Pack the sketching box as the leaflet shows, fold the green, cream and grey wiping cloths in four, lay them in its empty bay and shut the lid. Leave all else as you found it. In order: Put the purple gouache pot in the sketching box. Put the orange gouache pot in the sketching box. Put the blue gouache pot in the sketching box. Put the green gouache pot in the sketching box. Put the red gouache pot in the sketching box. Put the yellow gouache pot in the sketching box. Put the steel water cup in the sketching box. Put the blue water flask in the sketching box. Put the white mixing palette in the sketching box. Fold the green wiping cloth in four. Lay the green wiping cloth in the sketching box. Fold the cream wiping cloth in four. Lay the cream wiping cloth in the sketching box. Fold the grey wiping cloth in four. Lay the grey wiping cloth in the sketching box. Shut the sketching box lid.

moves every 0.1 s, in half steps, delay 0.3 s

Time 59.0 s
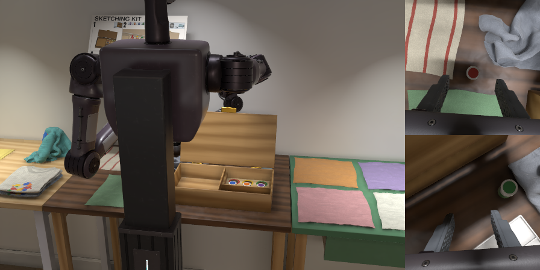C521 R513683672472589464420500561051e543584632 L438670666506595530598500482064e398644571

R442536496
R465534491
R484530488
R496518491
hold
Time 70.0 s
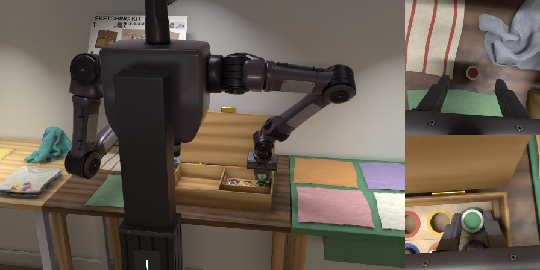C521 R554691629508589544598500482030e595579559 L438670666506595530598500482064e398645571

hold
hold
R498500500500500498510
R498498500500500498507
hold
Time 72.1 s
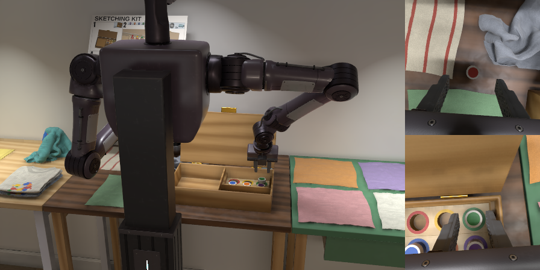C521 R553682629508589545598500482037e595575553 L438670666506595530598500482064e398645571

R523484488494486501507
R547468479490472500515
R556464477488466499500
R552468478486466499523
R546474483486466499500
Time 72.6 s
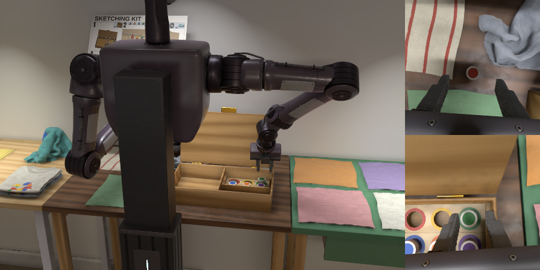C521 R557680628505590542599499490037e594574550 L438670667506595530598500482064e398645571

R541480488486466499512
R537486489488466498500
R530490494492466498500
R529494498495464497500
R530496504495464495500
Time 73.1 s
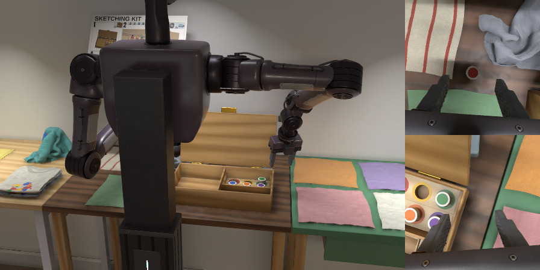C521 R570673623494595531598500519062e592570539 L438670666506595530598500482064e398645571

R529496510496464497500
R528496514496464497500
R525498516497464495500
R525496519497464495500
R523496519495464497500
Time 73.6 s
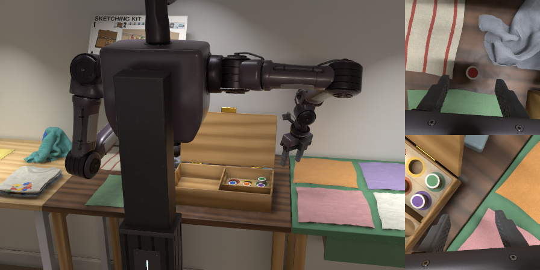C521 R579672624486597522584499555062e593570542 L438670666506595530598500482064e398645571

R518496522496464497500
R514498521496464497500
R512498521497464495500
R506498522499464496500
R502498521498464498500
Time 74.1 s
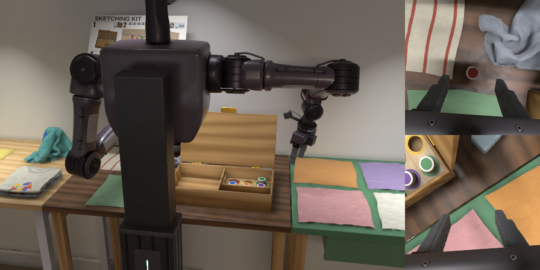C521 R586671630483598513560500580062e595573552 L438670666506595530598500482064e398645571

R500498520498464498500e501500543
R499498522500464498500
R501498525500466500500
R499500522500464500500
R497500524500464498500
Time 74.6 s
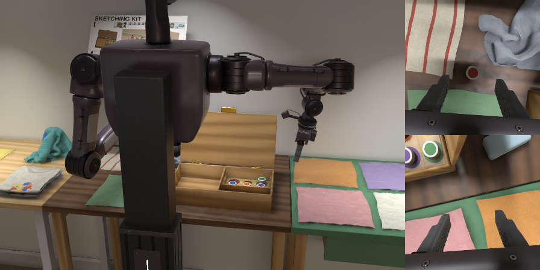C521 R588671636482598505528500596062e595575563 L438670666505595530598500482064e398645571

R497500524500464498500
R497500524500464498500
R497500524500464500500
R495500523500464500500
R495500523500464498500
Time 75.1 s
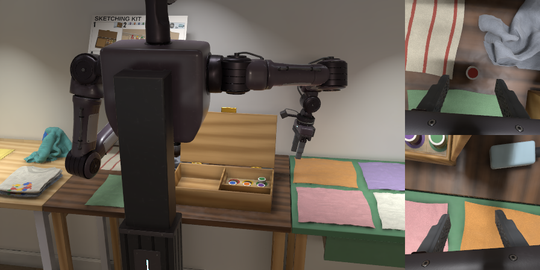C521 R588672644482598499494500600062e594575575 L438670666506595530598500482064e398645571

R495500522500464498500
R496500520500464498500
R494500519500464500500
R490500518500464500500
R486502519500464500500
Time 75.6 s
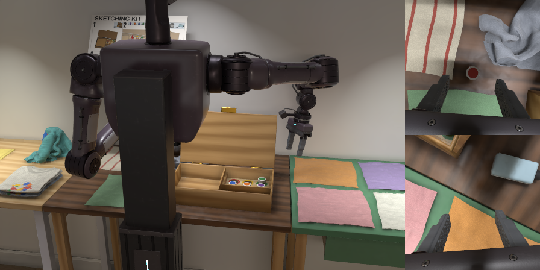C521 R587673650484598493460500592062e591576586 L438670666506595530598500483064e398645571

R483504521500464498500
R479504520500464498500e479496543
R477506522502464500500e478494538
R473506521502464500500
R470508518500464500500
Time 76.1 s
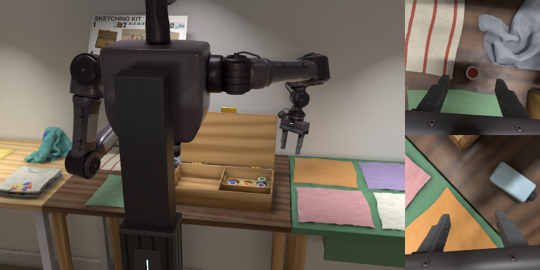C521 R585674656488598487431501572062e587576596 L438670666505595530598500483064e398645571

R470508516500464500500
R470510514500464500500
R469510512500464498500
R467510511500464498500
R465512511500464500500
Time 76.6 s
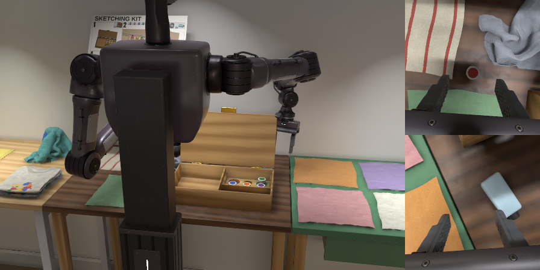C521 R577677662492598484410500544062e581576605 L438670666506595530598500483064e398645571

R463514509500464500500
R466514505500468500500
R469512504500472500500
R475510503502478500500
R481508502502484500500
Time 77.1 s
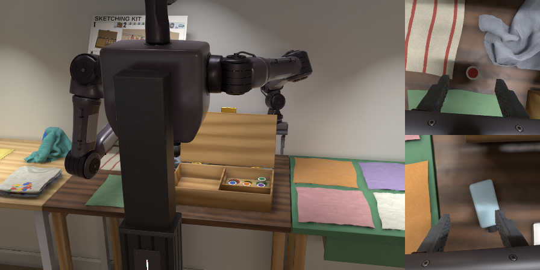C521 R568681666498598482401500511062e575576612 L438670666506595530598500483064e398645571

R490504500500492500500
hold
hold
hold
hold
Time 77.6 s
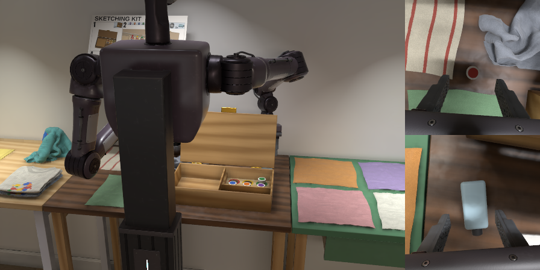C521 R564683667501598483400500495062e573577615 L438670666506595530598500482064e398645571

hold
R499496496
hold
R498498498
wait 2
L500520500502500500495
L502542502
L502564502502500498500
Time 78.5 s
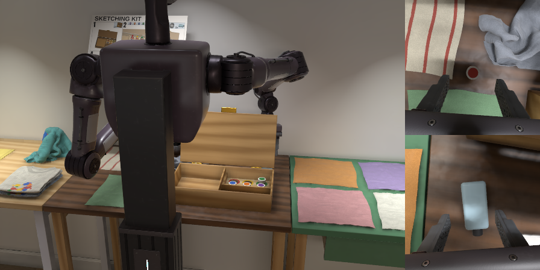C521 R564683666501598483400500495062e573577615 L438670666506595530598500482064e398645571

L503576505505500497500
L503574505504500499500
L499566504502500500495
L498552502
L500536500502500498495
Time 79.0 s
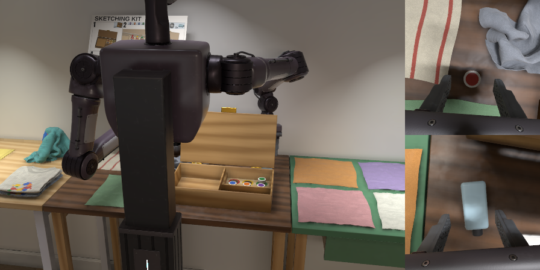C521 R564683666501598483400500495062e573577615 L439685668506594533598500482059e397644568

L500518500
L498504498500500500500
hold
L498498500500500500495
hold
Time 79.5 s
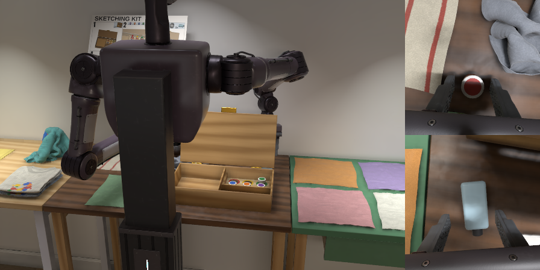C521 R564683666501598483400500495062e573577615 L439696669506594534598500483049e396644568

L498498498500500500495
hold
L498500498500500500495
hold
L500498500500500500495
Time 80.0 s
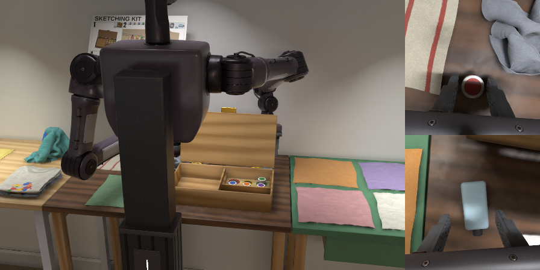C521 R564683666501598483400500496062e573577615 L439695669506594534598500483039e396644568

hold
L498500498500500500495
hold
hold
hold
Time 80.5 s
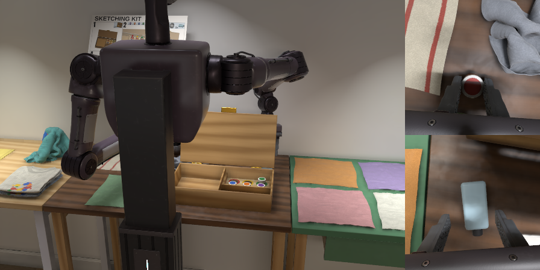C521 R564683666501598483400500495062e573577615 L439695669506594533598500483030e396644568

hold
hold
L496498497
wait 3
L498480498
L499460494500502500500
L499444485
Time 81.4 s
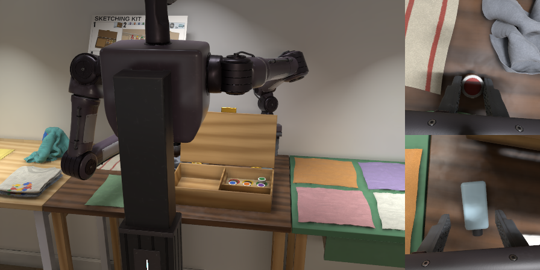C521 R564683666501598483400500495062e573577615 L439695668506594533598500483029e396644568

L499434475500504500500
L498436459
L499448447500504500500
L502464443500504500500
L501476445500504500500
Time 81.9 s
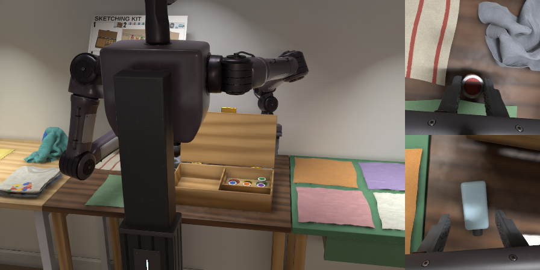C521 R564683666501598483400500495062e573577615 L439684666507594533598500481029e395643566

L501486455
L501494467
L500498482
hold
hold
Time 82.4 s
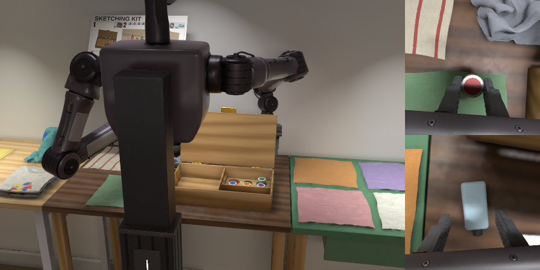C521 R564683666501598483400500495062e573577615 L439675652507594533597500478029e384638560

hold
R496498499 B500499500
R492498500 B500497500
R486498499 B500494500
R484498499 L500498498 B500492500
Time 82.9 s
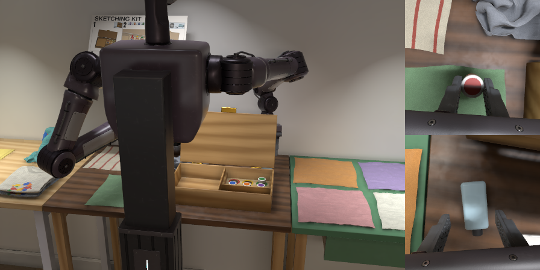C521 R564683666501598483400500495062e573577615 L439675650507594533597500478029e381637560

R484498501 L502498498500502500500 B500490500
R479498502 B500489500
R475498503 B500487500
R471498504 B500486500
R469498504 L498498498 B500486500
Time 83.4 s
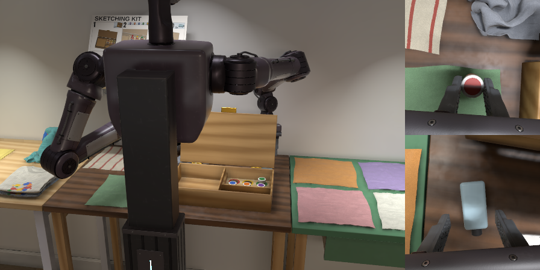C521 R564683666501598483400500496062e575577615 L443675649508594533597500477029e385638559

R469500502 B500485500
R469498504 B500485500
R471498504 B500485500
R473498502 B500485500
R471498502 B500486500
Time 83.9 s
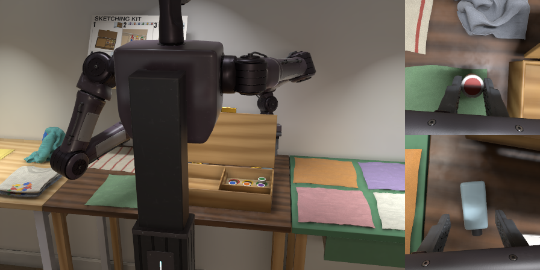C521 R564683666501598483400500496062e580578616 L449674648508594533597500477029e393638557

R473498502 B500488500
R477498501 B500489500
R479498502 B500490500
R484498501 B500493500
R490498500 B500495500
